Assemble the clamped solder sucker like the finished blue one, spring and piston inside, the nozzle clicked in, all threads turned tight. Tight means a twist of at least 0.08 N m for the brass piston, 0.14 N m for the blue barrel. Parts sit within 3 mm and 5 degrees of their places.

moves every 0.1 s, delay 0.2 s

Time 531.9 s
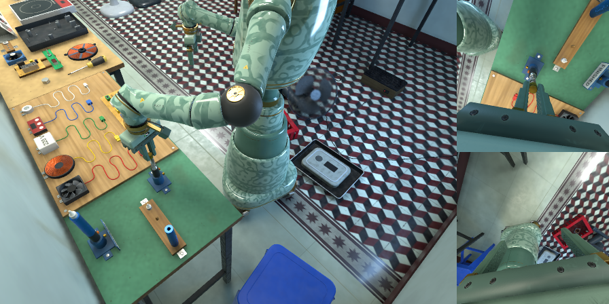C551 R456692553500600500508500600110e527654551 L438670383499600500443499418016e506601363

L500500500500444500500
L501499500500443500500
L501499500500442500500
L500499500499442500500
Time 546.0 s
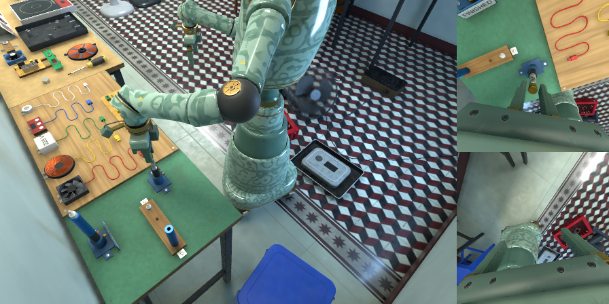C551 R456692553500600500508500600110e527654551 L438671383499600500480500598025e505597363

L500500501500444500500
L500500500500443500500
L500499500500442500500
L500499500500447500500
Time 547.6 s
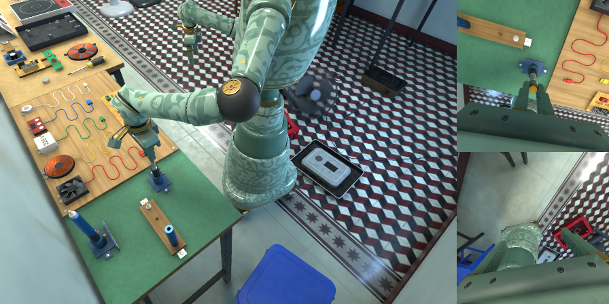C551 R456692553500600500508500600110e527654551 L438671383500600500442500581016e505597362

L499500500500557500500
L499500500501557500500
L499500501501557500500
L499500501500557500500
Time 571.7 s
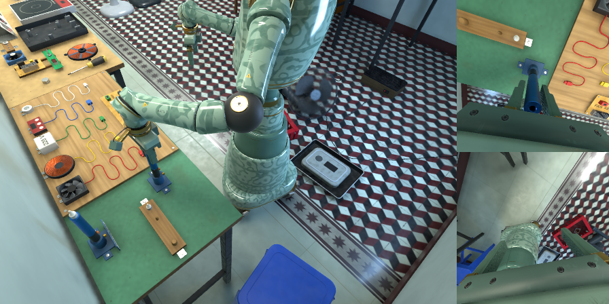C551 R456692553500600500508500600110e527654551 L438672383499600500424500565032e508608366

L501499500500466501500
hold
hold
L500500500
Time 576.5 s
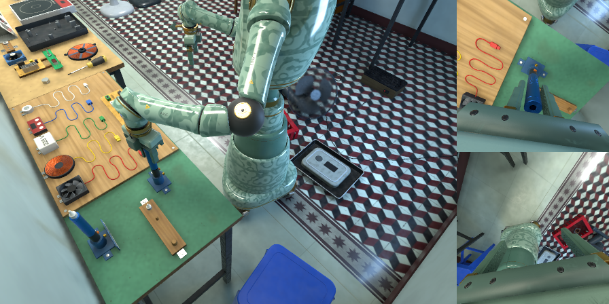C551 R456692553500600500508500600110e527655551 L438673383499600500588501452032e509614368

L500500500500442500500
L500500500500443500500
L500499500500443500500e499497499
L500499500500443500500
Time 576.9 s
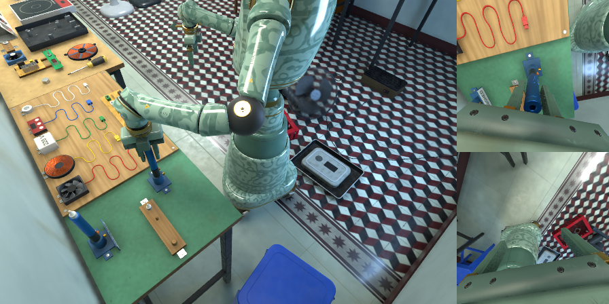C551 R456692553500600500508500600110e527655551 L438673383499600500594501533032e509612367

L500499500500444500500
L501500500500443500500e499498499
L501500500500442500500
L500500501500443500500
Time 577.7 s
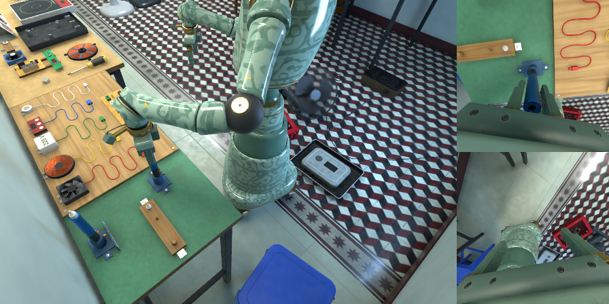C551 R456692553500600500508500600110e527654551 L438673383499600499457500590032e508609366

L500499500500443500500
L501500500500446500500
L500500500500467501500
L500500500500487501500e501502501
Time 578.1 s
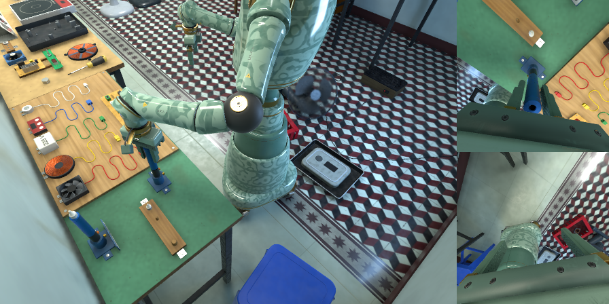C551 R456692553500600500508500600110e527654551 L438673383500600500404500529032e508608366

hold
hold
L500499500500519500468
L500499500500538500500
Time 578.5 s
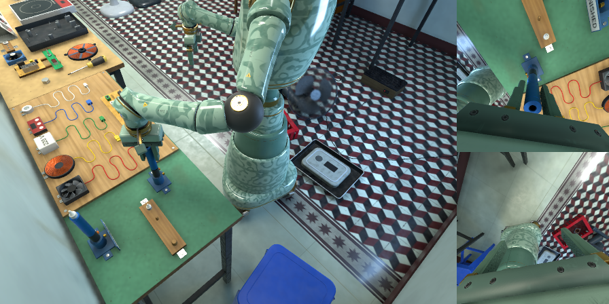C551 R456692553500600500508500600110e527654551 L438673383499600500400499499032e508608366

L500499500500549500500
L500499500500555500500e501505502
L500499500500557500500
L501499500500557500500
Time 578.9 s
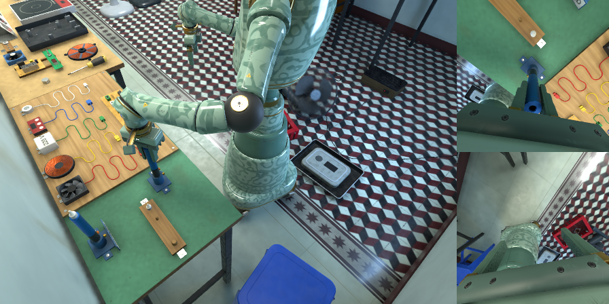C551 R456692553500600500508500600110e527654551 L438673383499600500410499543023e508608366

L501499500500557500500
L501499500500558499500
L501499500500557500500e500506503
L501499500500557500500
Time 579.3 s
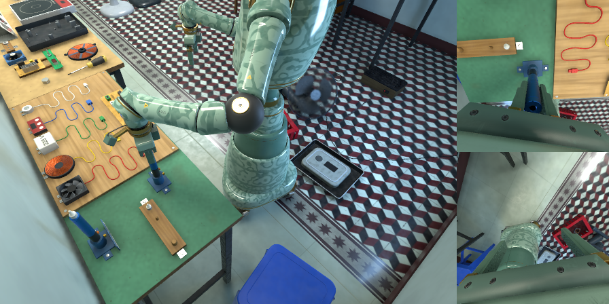C551 R456692553500600500508500600110e527654551 L438673383499600500471500596023e509609366

L501499500500558500500
L501499500500557500500
L501499500500557500500
L500499500500558500500e500506503
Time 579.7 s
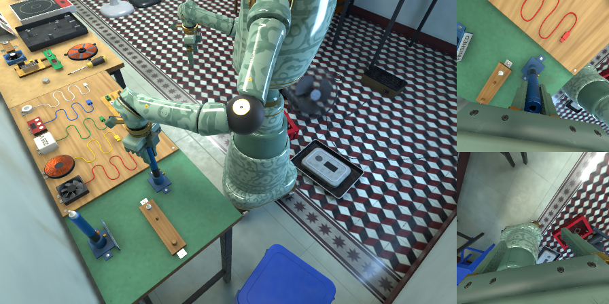C551 R456692553500600500508500600110e527654551 L438673383499600500552501585023e509611367

L500499500500557500500
L500499500500556500500
L500499500500556500500
L500499500500558500500e501505502
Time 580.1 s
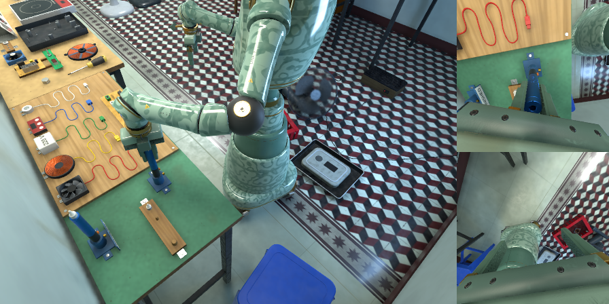C551 R456692553500600500508500600110e527654551 L438673383499600500598501518023e509613368

L500499500500558500500
L500499500500557500500
L500499500500557500500
L500499500500558500500e501505503
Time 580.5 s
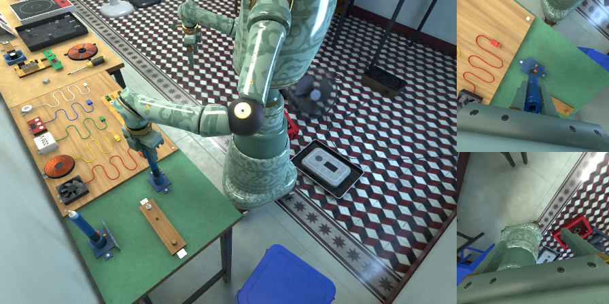C551 R456692553500600500508500600110e527655551 L438673383499600500580501439023e509614368

L500499500500557500500
L500499500500557500500
L500499500500557500500
L500499500500553500500e501505503
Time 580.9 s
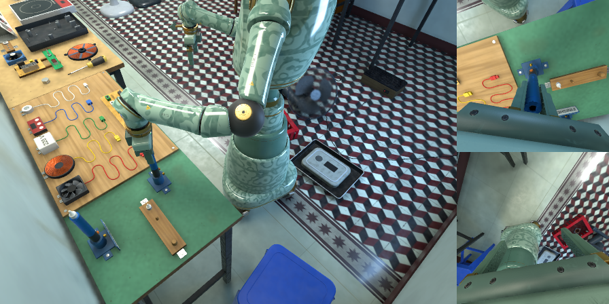C551 R456692553500600500508500600110e527654551 L438673383499600500508500400023e510616369

L500499500500533500500
L500499501500513500500
hold
hold
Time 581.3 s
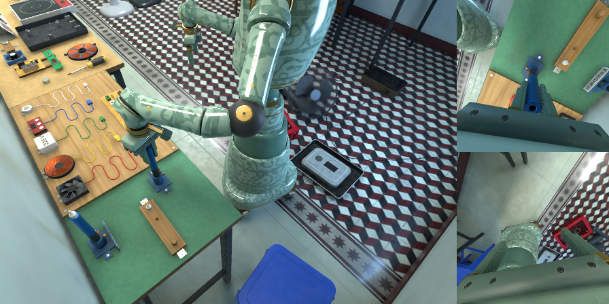C551 R456692553500600500508500600110e527654551 L438673383499600500442499419023e510617370

L500499500500481500510
L500499500500462500509
L500500500500450500500
L501500501500446500500e500498499
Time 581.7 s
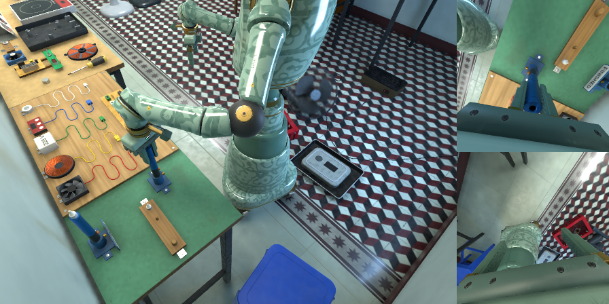C551 R456692553500600500508500600110e527654551 L438673383499600500448499414033e510617370

L501500500500443500500
L500500500500442500500
L500499500500443500500
L500499500500444500500e500498499
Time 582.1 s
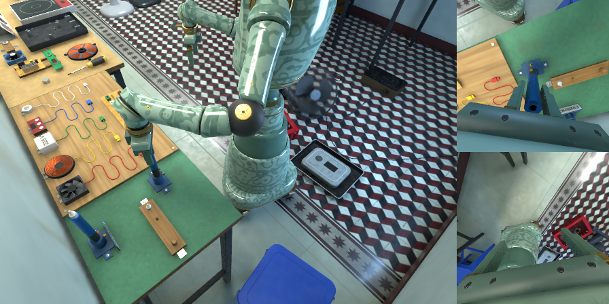C551 R456692553500600500508500600110e527654551 L438673383499600500523500403032e510615369

L500500500500443500500
L501500500500443500500
L501499500500444500500
L501499500500443500500e499499499
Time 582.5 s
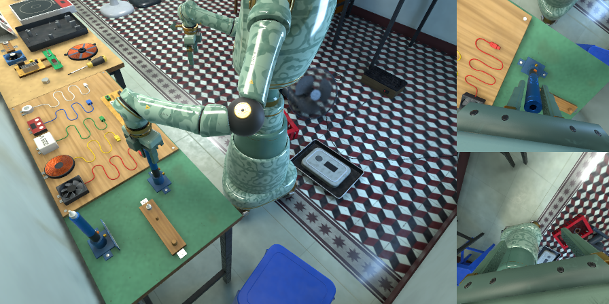C551 R456692553500600500508500600110e527654551 L438673383499600500588501452032e509614368

L500500500500443500500
L500500501500442500500
L500499500500443500500
L500499500500443500500
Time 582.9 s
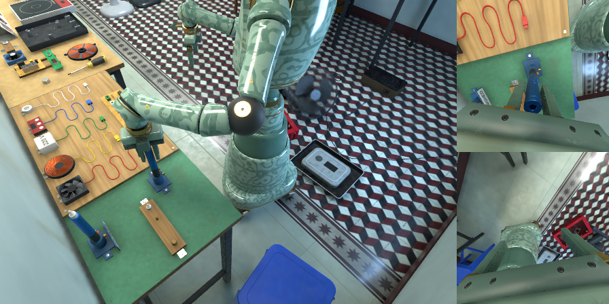C551 R456693553500600500508500600110e527654551 L438673383499600500594501533032e509613368

L500499500500442500500e499499500
L500500500500442500500
L501500500500443500500
L500499500500444500500
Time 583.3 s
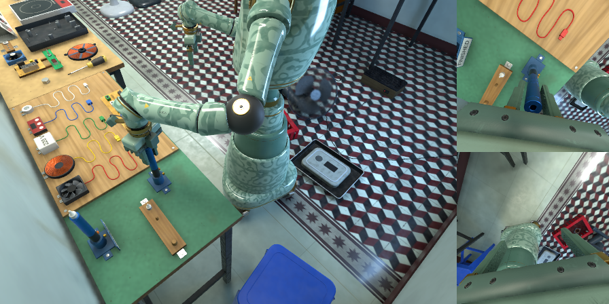C551 R456692553500600500508500600110e527654551 L438673383499600500539501592032e509611367

L500499500500442500500
L501500500500443500500e499500500
L501500500500442500500
L500500501500442500500
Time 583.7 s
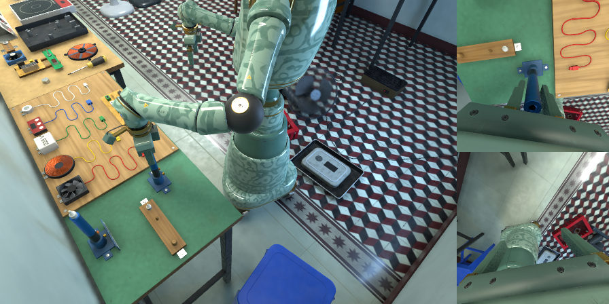C551 R456692553500600500508500600110e527654551 L438673383499600499458500591032e508609366

L500499500500443500500
L500499500500447500500
L501499500500466500500
L500500500500487501500
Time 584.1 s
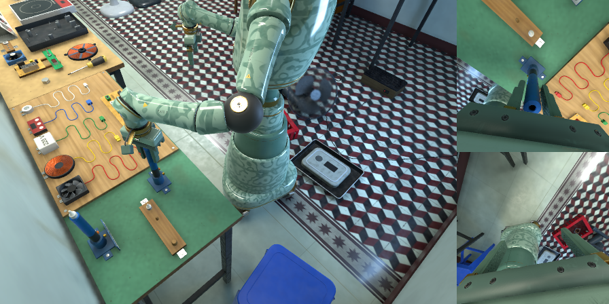C551 R456692553500600500508500600110e527654551 L438673383499600500404500529032e508608366

hold
hold
L501499501500519500468e501504502
L501499501500538500500
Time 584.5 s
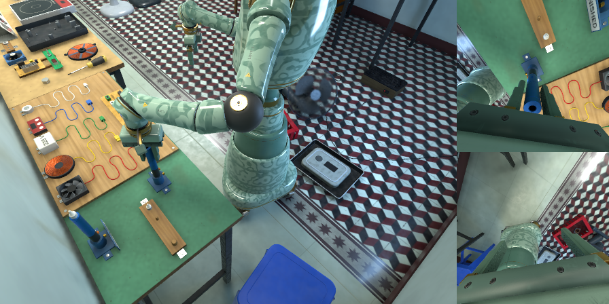C551 R456692553500600500508500600110e527654551 L438673383499600500400499499032e508607365

L500500500500549500500
L500500500500554499500
L500500500500557499500
L501500500500557500500e501505502
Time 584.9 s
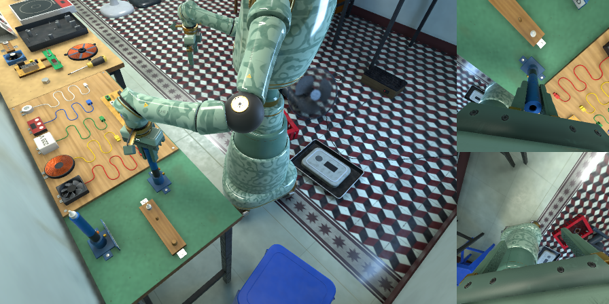C551 R456692553500600500508500600110e527654551 L438673383499600500410499543023e508609366

L501500500500557500500
L501500500500557499500
L501500500500558499500
L501500500500557500500e500505502
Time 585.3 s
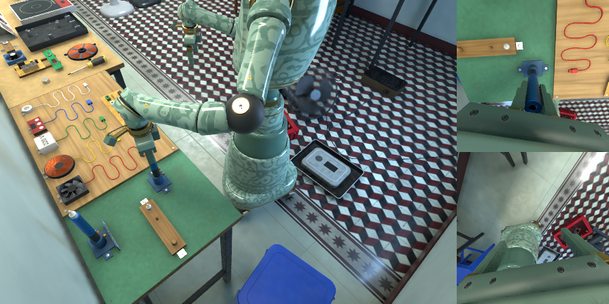C551 R456693553500600500508500600110e527654551 L438673383499600500471500596023e509610367

L501500500500557500500
L501500500500557499500
L500500500500557499500
L500500500500557500500e500505503
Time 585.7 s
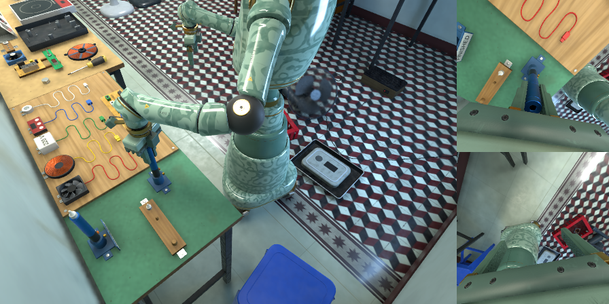C551 R456693553500600500508500600110e527654551 L438673383499600500552501585023e509611367

L501500500500557500500
L501500500500557500500
L500500500500557500500e500505502
L500500500500557500500
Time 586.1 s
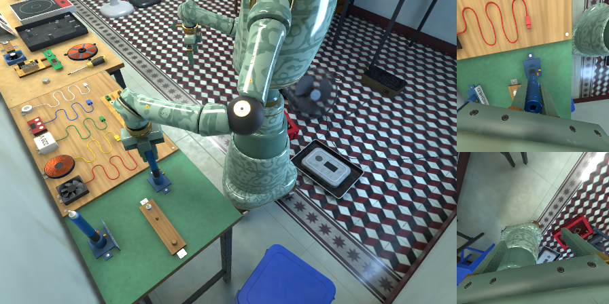C551 R456692553500600500508500600110e527654551 L438673383499600500598501519023e509613368

L500500500500557500500
L500500500500557500500e501504502
L500500500500557500500
L500500500500558500500
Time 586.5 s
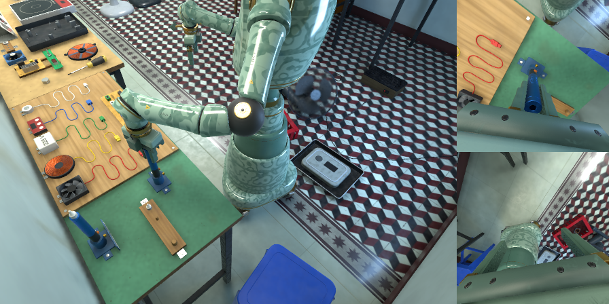C551 R456692553500600500508500600110e527654551 L438673383499600500580501439023e509614368

L500500500500557500500e501504503
L500500500500556500500
L500500500500557500500
L500500500500553500500e500505502
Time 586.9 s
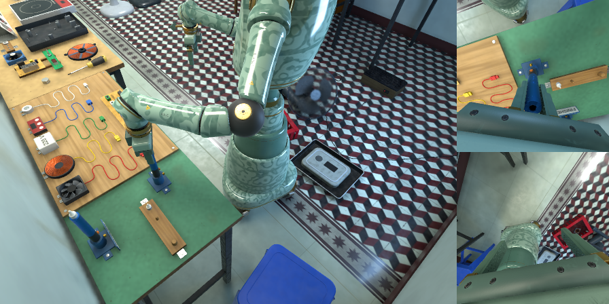C551 R456692553500600500508500600110e527654551 L438673383499600500508500400023e509616369

L500500500500534500500
L500500500500513500500
hold
hold
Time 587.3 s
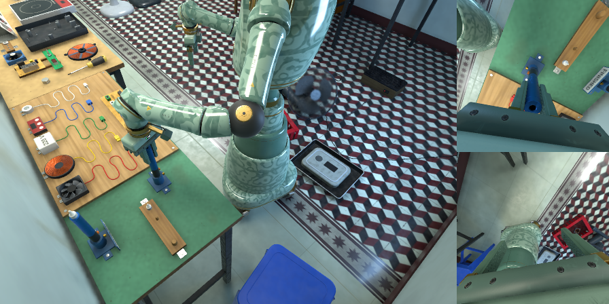C551 R456693553500600500508500600110e527655551 L438673383499600500442499418023e510617370

L500500500500482500510
L500500500500462500509
L500500500500450500500
L500500501500446500500e500498499
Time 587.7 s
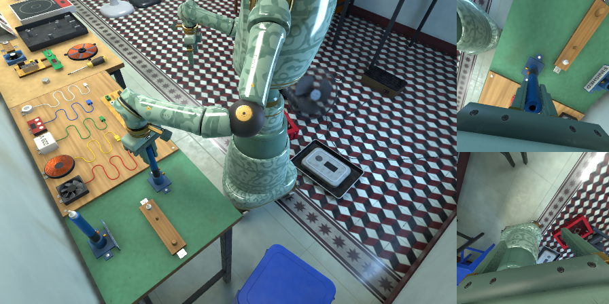C551 R456692553500600500508500600110e527655551 L438673383499600500448499414025e510617370

L500499501500444500500
L501499500500443500500
L500499499500443500500e500498499
L500500500500443500500
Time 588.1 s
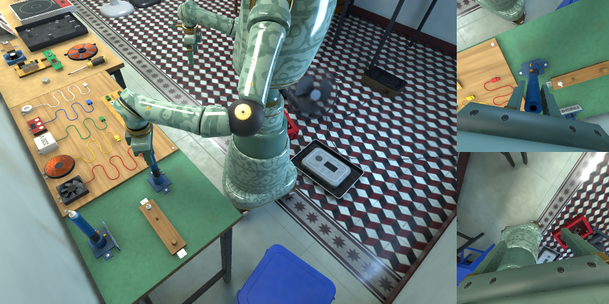C551 R456692553500600500508500600110e527654551 L438673383499600500523500403032e509615369

L500500501500442500500
L501499500499443500500
L501499500500444500500e499498499
L500500500500443500500
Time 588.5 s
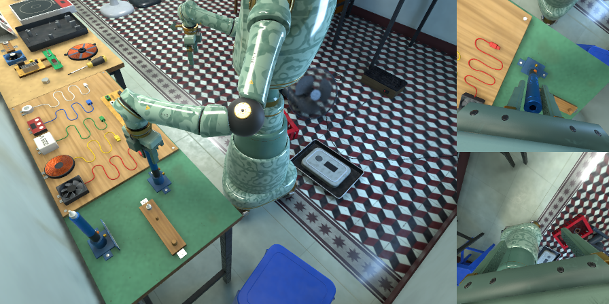C551 R456692553500600500508500600110e527654551 L438673383499600500588501452032e509614368

L500500500500443500500
L500499500500443500500
L501499500500443500500e499498499
L501500500500443500500
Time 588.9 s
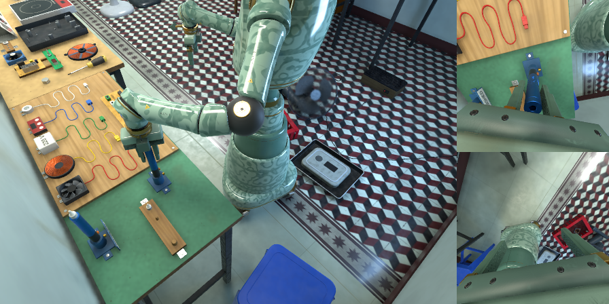C551 R456692553500600500508500600110e527654551 L438673383499600500595501533032e509613368

L500500500500443500500
L500499500500443500500
L500499500500443500500e499498500
L500500500500442500500
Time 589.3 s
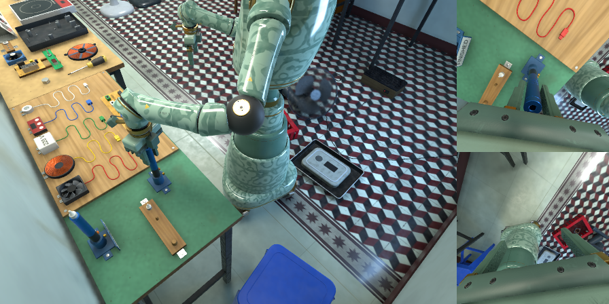C551 R456692553500600500508500600110e527654551 L438673383499600500539501592032e509611367

L501500500500443500500
L501499500500443500500
L500499501500443500500e500499499
L500499500500443500500
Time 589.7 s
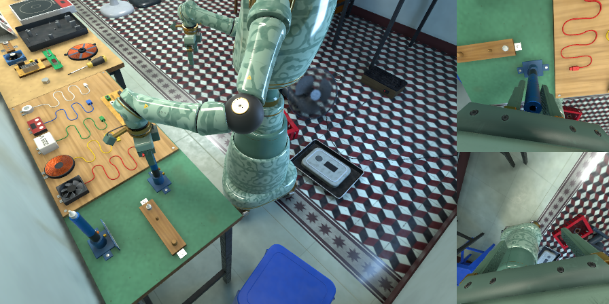C551 R456692553500600500508500600110e527654551 L438673383499600500457500590032e508610367

L500500500500443500500
L500499500500447501500
L500500500500466500500
L500500500500487500500
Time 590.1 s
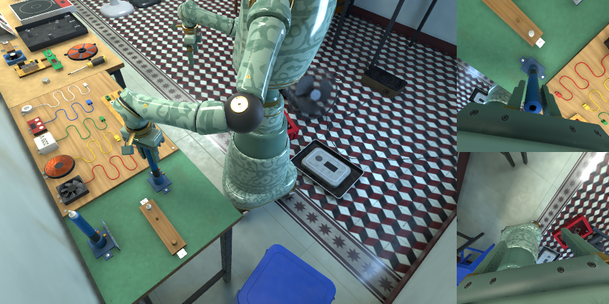C551 R456692553500600500508500600110e527654551 L438673383499600500404499529032e508609366

hold
hold
L501499501500507500468
L501499501500517500500
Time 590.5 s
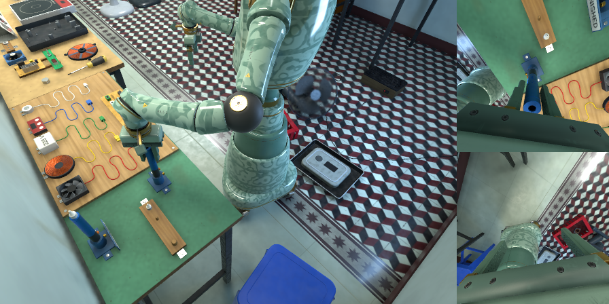C551 R456692553500600500508500600110e527654551 L438673383499600500400499499032e508608366

L500500500500533500500e501505502
L500500500500547500500
L500500500500553500500
L500500500500556500500
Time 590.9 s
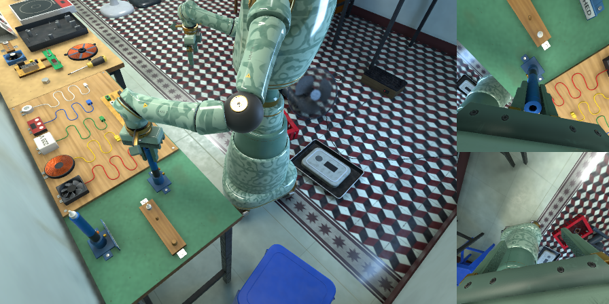C551 R456692553500600500508500600110e527654551 L438673383499600500403499524023e508609366

L500500500500555500500e501504502
L501500500500555500500
L501500500500556500500
L501500500500555500500e500505502
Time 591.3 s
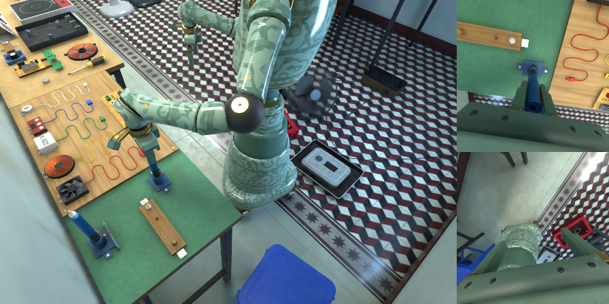C551 R456692553500600500508500600110e527654551 L438673383499600500449500586023e508610366

L500500500500555500500
L500500500500555500500
L501500500500555500500
L501500500500556500500e500504502
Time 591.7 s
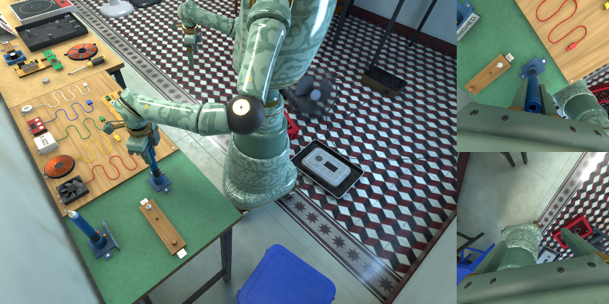C551 R456693553500600500508500600110e527654551 L438673383499600500528501596023e509611367

L501500500500556499500
L501500500500556500500
L501500500500555500500
L500500500500556499500e500505503
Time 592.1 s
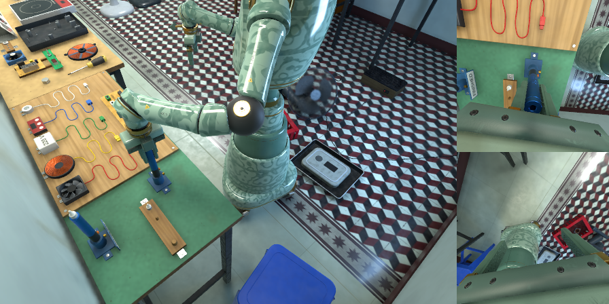C551 R456692553500600500508500600110e527654551 L438673383499600500589501545023e509613368

L500500500500555500500
L500500500500552500500
L500500500500533500500
L500500500500513500500
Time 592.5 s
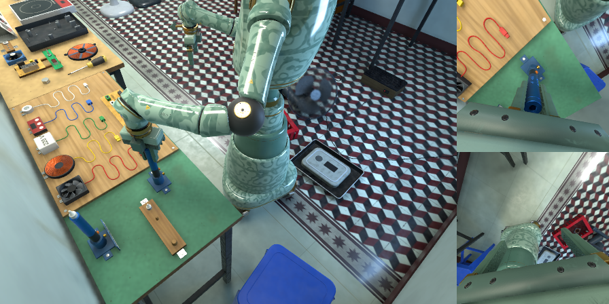C551 R456692553500600500508500600110e527654551 L438673383499600500594501466023e509614368

hold
hold
L500500500500501500511
hold
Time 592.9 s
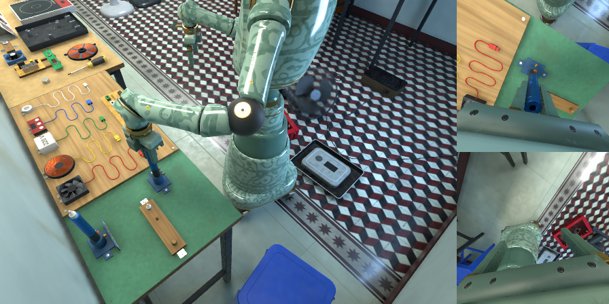C551 R456692553500600500508500600110e527654551 L438673383499600500581501441023e509614368

hold
hold
L501496500
L501489500
L500478499
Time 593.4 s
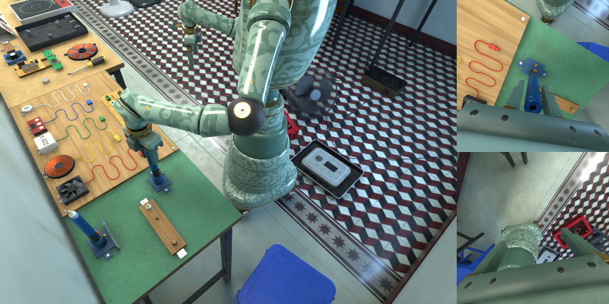C551 R456692553500600500508500600110e527654551 L438674383499600500580501440034e509614368

L499464499e498482492
L499455494e498476490
L499452487
L498463474
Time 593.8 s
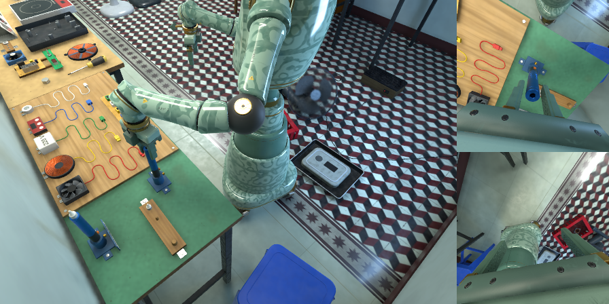C551 R456692553500600500508500600110e527654551 L438665383499600500580501440034e509609366

L496481461
L495503455
L495523458
L496539469
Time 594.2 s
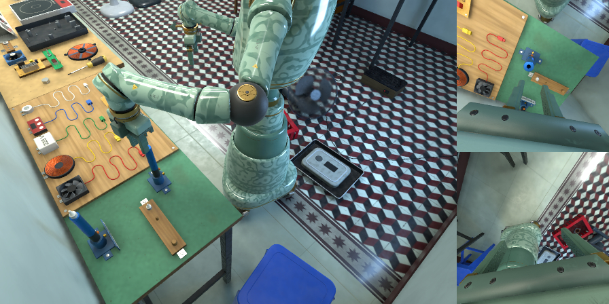C551 R456692553500600500508500600110e527654551 L437650373499600500580501440034e509599362

L497548479e495533514
L499551487
L500554493
L500553497
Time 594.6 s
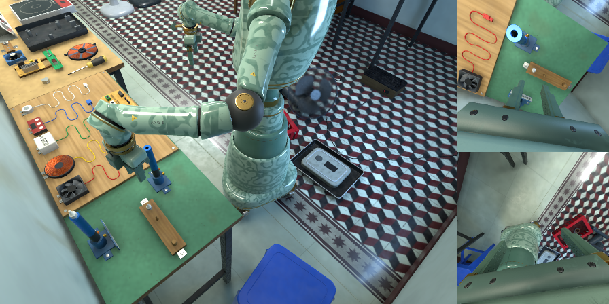C551 R456692553500600500508500600110e527654551 L435664358499600501580501440034e508608366

L500550500
L500541501
L500529502
L500516501
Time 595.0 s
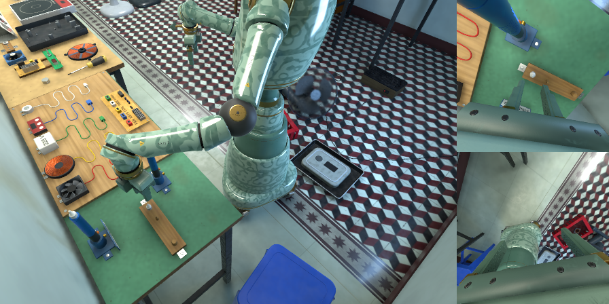C551 R456692553500600500508500600110e527654551 L435685356499600501580501440034e505619373

hold
hold
L500500501
hold
